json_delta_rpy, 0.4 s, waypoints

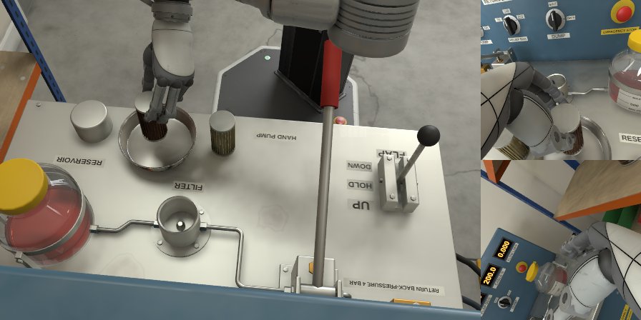R 620 -129 1078, 13 99 -6, 96 -14 -25, 104, tips 9 -10 133, 25 112 135, 7 113 135, -11 113 131. L 607 217 961, 41 -9 -91, -31 -95 -4, 35, tips 14 -24 134, 26 -75 136, 7 -74 135, -11 -47 60. Camera 805 689 1612, -33 -38 -86, -77 64 1

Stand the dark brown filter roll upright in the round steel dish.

{"right": {"position": {"x": 0.1, "y": -0.1, "z": -0.1}, "rotation": {"roll": 0.0, "pitch": -0.1, "yaw": 0.0}}, "left": {"position": {"x": -1.3, "y": -1.6, "z": -22.7}, "rotation": {"roll": -0.8, "pitch": 1.8, "yaw": 0.0}, "grip": 0.19, "thumb": {"thumb_x": 0.0, "thumb_y": -15.0, "thumb_z": -3.0}, "index": {"index_x": -1.0, "index_y": 8.0, "index_z": -2.4}, "middle": {"middle_x": -0.3, "middle_y": 6.5, "middle_z": -1.9}, "ring": {"ring_x": 0.0, "ring_y": 0.6, "ring_z": 0.4}}}
